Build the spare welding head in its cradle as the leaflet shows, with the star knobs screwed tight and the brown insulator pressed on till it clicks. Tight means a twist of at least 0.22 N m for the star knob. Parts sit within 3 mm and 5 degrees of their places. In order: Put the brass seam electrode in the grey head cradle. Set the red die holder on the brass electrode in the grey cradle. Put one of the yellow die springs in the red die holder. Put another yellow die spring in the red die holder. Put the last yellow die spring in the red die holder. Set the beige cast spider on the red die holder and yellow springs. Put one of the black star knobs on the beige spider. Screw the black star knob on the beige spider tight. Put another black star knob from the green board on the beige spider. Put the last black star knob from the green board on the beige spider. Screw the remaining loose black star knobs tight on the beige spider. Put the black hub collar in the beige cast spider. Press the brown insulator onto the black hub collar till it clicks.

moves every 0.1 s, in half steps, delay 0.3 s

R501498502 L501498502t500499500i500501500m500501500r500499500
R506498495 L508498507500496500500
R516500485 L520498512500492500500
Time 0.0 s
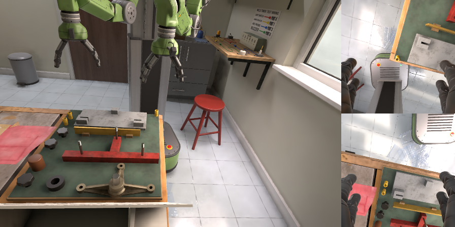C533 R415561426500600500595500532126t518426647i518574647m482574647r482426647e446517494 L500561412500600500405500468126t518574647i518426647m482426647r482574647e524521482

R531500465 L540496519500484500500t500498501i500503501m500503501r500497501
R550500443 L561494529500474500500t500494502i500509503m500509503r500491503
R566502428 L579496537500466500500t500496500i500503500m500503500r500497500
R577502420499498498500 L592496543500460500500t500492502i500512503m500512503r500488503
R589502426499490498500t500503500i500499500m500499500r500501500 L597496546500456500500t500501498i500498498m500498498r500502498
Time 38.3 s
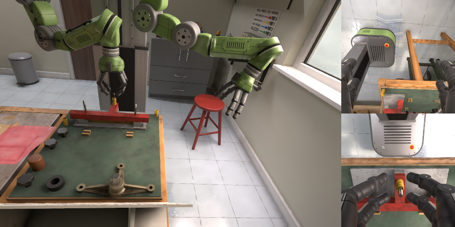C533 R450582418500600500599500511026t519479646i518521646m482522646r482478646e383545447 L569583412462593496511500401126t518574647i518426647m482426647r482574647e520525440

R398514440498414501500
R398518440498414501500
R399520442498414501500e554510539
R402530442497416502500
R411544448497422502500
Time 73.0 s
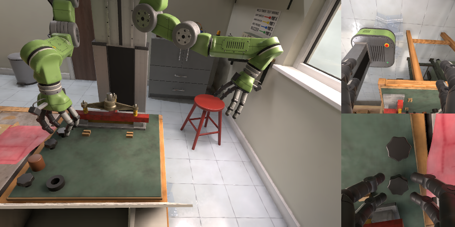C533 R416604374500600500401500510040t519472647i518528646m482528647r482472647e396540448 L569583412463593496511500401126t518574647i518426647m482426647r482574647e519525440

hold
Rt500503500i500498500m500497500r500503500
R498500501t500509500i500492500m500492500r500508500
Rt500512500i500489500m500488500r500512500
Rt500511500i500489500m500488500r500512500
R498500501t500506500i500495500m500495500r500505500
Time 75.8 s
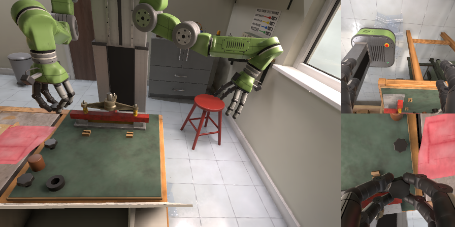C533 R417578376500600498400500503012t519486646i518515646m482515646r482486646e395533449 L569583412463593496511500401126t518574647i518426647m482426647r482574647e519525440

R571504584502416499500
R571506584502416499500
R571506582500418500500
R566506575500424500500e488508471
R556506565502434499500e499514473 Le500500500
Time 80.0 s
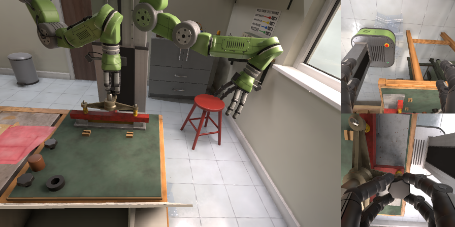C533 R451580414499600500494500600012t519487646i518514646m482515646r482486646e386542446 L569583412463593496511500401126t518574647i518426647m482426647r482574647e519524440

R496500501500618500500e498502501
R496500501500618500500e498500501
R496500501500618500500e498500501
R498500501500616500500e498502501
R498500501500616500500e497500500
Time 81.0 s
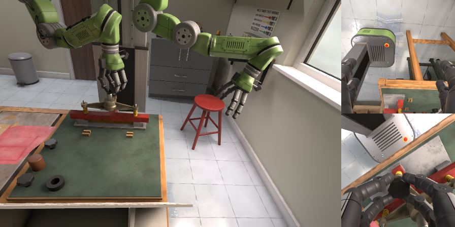C533 R451580415501600500582500443012t519486646i518514645m482515646r482486646e385543447 L569583412463593496511500401126t518574647i518426647m482426647r482574647e519524440

Rt500498500i500502500m500502500r500498500
R497500500500504500500t500498500i500503500m500502500r500498500
Rt499494500i500507500m500506500r500494500
Rt499490500i500511501m500509500r500492500
Ri500510501m500506500
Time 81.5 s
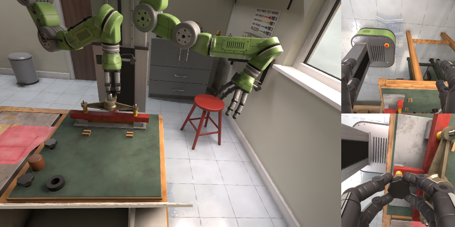C533 R452580415500600500521500402015t519484646i518516646m482517647r482484646e386545446 L569583412463593496511500401126t518574647i518426647m482426647r482574647e519524440

Rt500496500i500504500
R498500501499492498500i500499500
R498500501499452498500t500501500i500498500
R498500501500410500500
R498502501501390502500
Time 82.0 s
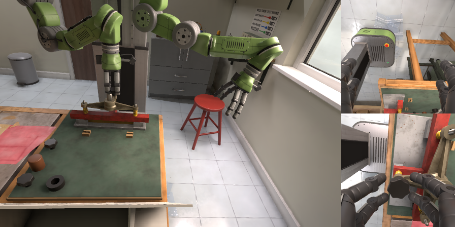C533 R451580415500600500520500402036t518474646i518527646m482525647r482476646e386545446 L569583412463593496511500401126t518574647i518426647m482426647r482574647e519524440

R498502501500388500500
R497500500500388500500
R499500498500388500500e495474504
R500500500500388500500
R498500501500388500500
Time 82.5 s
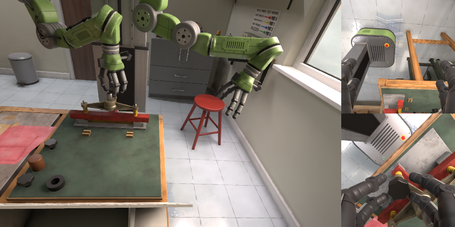C533 R451581415500600500584500446034t518475646i518525646m482525647r482475646e385542447 L569583412463593496511500401126t518574647i518426647m482426647r482574647e519524440

R498502501500388500500
R499500498500388500500e500498500
R497498500500388500500
R498498501500388500500e498498501
R498500501500388500500e500502500
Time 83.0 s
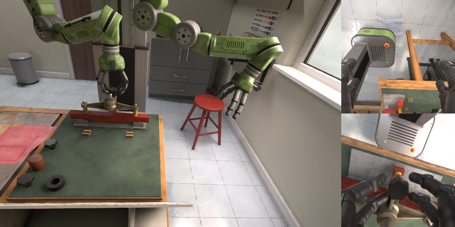C533 R451581415500600501588500548034t518475646i518525646m482525647r482475646e384536447 L569583412463593496511500401126t518574647i518426647m482426647r482574647e519524440

R498500501500386500500e500502500
R498500501500386500500e500500500
R498500501500388500500e500500500
R498500501500388500500e498500501
R498498501500388500500e498500501
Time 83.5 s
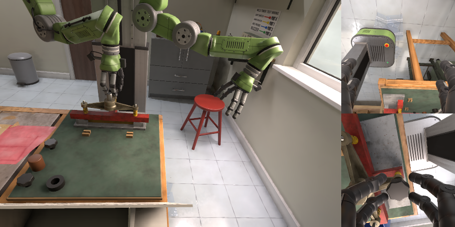C533 R451581415499600500499500600034t518475646i518525646m482525647r482475646e384536447 L569583412463593496511500401126t518574647i518426647m482426647r482574647e519524440

R498498501500388500500e500502500
R498500501500388500500e498500501
R498500501500386500500e498500501
R498500501502386499500e498502501
R498500501502388499500e498502501
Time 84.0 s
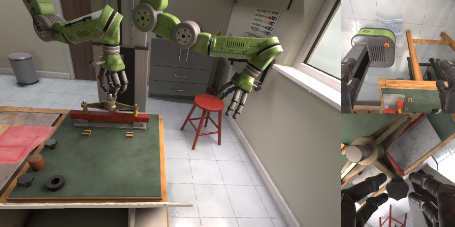C533 R451581415499600500411499547034t518475646i518525646m482525647r482475646e384536447 L569583412463593496511500401126t518574647i518426647m482426647r482574647e519524440

R497498500500388500500t500502500i500498500m500497500r500502500e498498501
R497498500500388500500t500508500i500492500m500491500r500508500e498498501
R500500500500396500500t500506500i500495500m500494500r500506500
R500500500500434500500t500507498i500490497m500490497r500510497
Rt500516494i500477491m500477490r500522491
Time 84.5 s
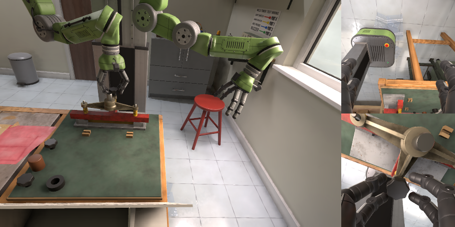C533 R451581415499600500417499444033t518476646i518524646m482525647r482475646e384536447 L569583412463593496511500401126t518574647i518426647m482426647r482574647e519524440

Rt500522490i500469485m500470484r500531485
Rt500517492i500476489m500479490r500522490
R498498501t500516493i500478490m500482492r500518492
hold
R498498501500526500500
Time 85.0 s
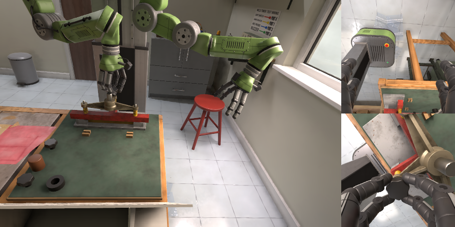C533 R451581415499600500455499411013t519485645i518514645m482511644r482488644e384534447 L569583412463593496511500401126t518574647i518426647m482426647r482574647e519524440

R498498501500572500500
R498498501499604498500
R500498500499614498500t499518492i500475488m500480491r500521491
R500498500500616500500t499521490i500472485m500477488r500524488
R499498498500616500500t499522489i500469483m500475486r500526486
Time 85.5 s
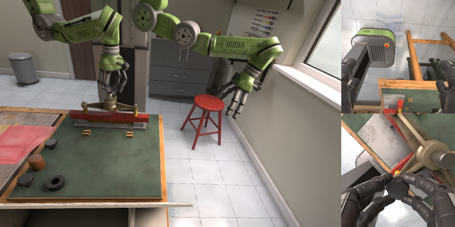C533 R451581415499600500433499425013t519485645i518514645m482511644r482488644e384536447 L569583412463593496511500401126t518574647i518426647m482426647r482574647e519524440

R499498498500616500500i500470484m500476487r500525487
R497498500500616500500t499521490i500471485m500477488r500524488
R497498500500616500500t499520490i500472485m500478488r500523488e502508499
R497500500500616500500t499519491i500473486m501479489r501522489e500498500
R496500498500616500500e500496500
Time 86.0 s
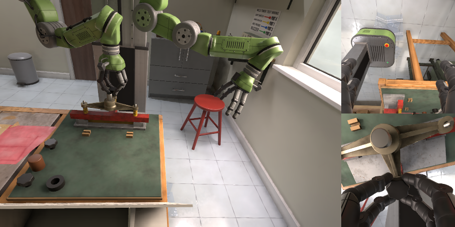C533 R451581415500600500403500525012t519485645i518514645m482510644r482489644e385542446 L569583412463593496511500401126t518574647i518426647m482426647r482574647e519524440

R496498498498614501500m501480490r501521490e500498500
R494498499498616501500i501474486m501480490r501521490e500498500
R494500499500616500500e498498501
R494500499500616500500e498498501
R496498501500616500500e498498501
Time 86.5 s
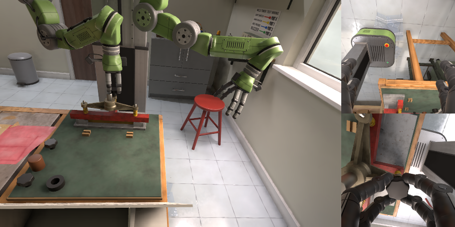C533 R452581415500600500479500598012t519485645i518514645m482510644r482489644e386543446 L569583412463593496511500401126t518574647i518426647m482426647r482574647e519524440

R494500502500616500500i501474487m501480490r501520490e498498501
R494500502500614500500e498498501
R494498502500614500500e498498501
R495500504500616500500i501474487m501481491r501519491e498498501
R495500504500616500500e500498500
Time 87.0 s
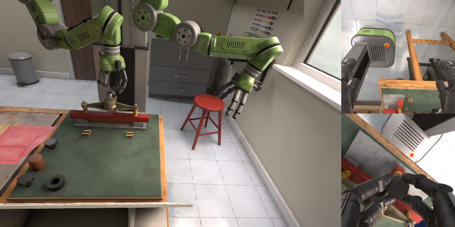C533 R452581415500600500578500562012t519485645i518514645m482510644r482489644e386543446 L569583412463593496511500401126t518574647i518426647m482426647r482574647e519524440

R495500504500616500500e500498500
R497500502500614500500t499509496i501486494m501490496r501510496e498500501
R497500502500616500500t500499500i500499500m500499500r500501500e500502500
R498500504500590500500i500501500m500501500r500499500
R498500504500542500500t500499500i500501500m500501500r500499500
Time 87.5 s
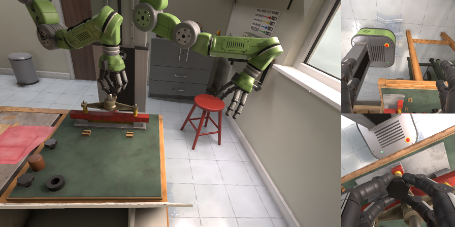C533 R451581414500600500591500458012t519486645i518514645m482510644r482489644e386543446 L569583412463593496511500401126t518574647i518426647m482426647r482574647e519524440

Rt500499500i500501500m500501500r500498500
Rt500498500i500502500m500502500r500497500
Rt499492500i500507500m500511500r500489500
Rt499491500i500509500m500514501r500486501
Rt499495501i500508501m500515502r500488502
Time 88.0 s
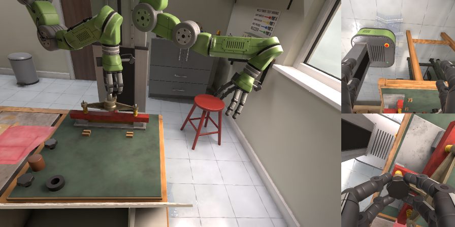C533 R451581415499600500548500412018t519483646i518517645m482513645r482487645e386544446 L569583412463593496511500401126t518574647i518426647m482426647r482574647e519524440

Ri500503501m500506501r500496501
R497500500500474500500m500500501r500500501
R497500500500426500500
R498498501500394500500m500498500
R498498501502384499500
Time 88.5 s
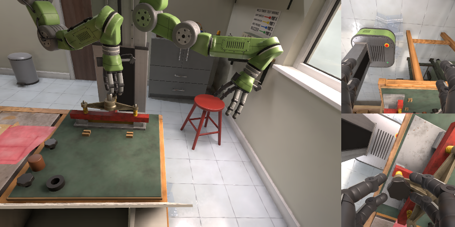C533 R451581415499600500549500413035t518475646i518526646m482528646r482474646e386544446 L569583412463593496511500401126t518574647i518426647m482426647r482574647e519524440

R498500501502384499500
R498500501500384500500
R498500501500382500500
R498500501500382500500
R498498501500384500500e497490502
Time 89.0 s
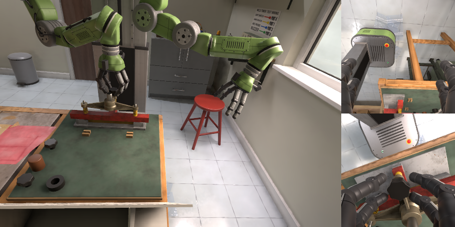C533 R451581415500600500599500486034t518475647i518525646m482525647r482475647e385540447 L569583412463593496511500401126t518574647i518426647m482426647r482574647e519524440

R498498501500384500500e498500501
R499500498500384500500e500502500
R499500498500384500500
R498500501500382500500e498496501
R498500501500384500500e497504500
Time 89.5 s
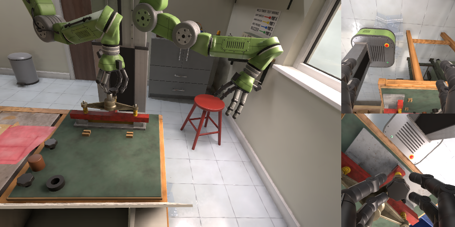C533 R451581415499600500555500583034t518475647i518525646m482525647r482475647e384536447 L569583412463593496511500401126t518574647i518426647m482426647r482574647e519524440

R498498501500384500500e500504500
R498498501500384500500e500504500 Le500498500
R498500501500384500500
R498500501500382500500
R498500501500384500500
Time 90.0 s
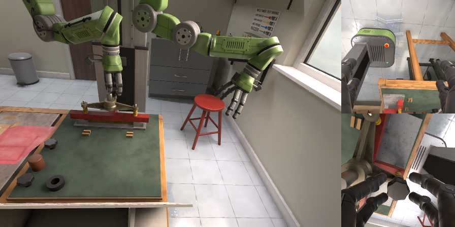C533 R451581415499600500449500586034t518475647i518525646m482525647r482475647e384536447 L569583412463593496511500401126t518574647i518426647m482426647r482574647e519525440

R498500501500384500500
R498498501500384500500
R497498500500384500500
R498500501502384499500t500506500i500495500m500494500r500506500
R500500500502384499500t500511500i500489500m500489500r500511500
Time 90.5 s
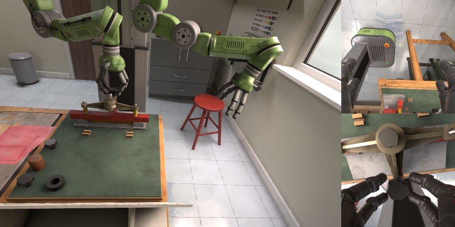C533 R451581415499600500400499492034t518475647i518525646m482525647r482475647e383531447 L569583412463593496511500401126t518574647i518426647m482426647r482574647e519524440

R498500501500410500500t500503499i500495499m500495499r500506499
R498498501500458500500t500511496i500483494m500483494r500517494
R497498500500490500500t500518491i500474487m500474487r500526487
Rt500519491i500473486m500474487r500527486
Rt500519491i500473486r500522488
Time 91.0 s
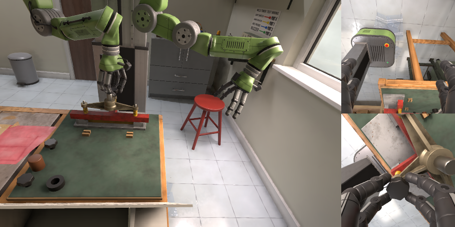C533 R451581415500600500456500410019t518483647i518518646m482518646r482482647e383531448 L569583412463593496511500401126t518574647i518426647m482426647r482574647e519524440

R500498500499528498500t500521489i500470484m500476487r500525486
R500498500499574498500t499523489i500468483m500474486r500527486
R500498500500604500500
R500498500500614500500r500526486
R499498498500616500500
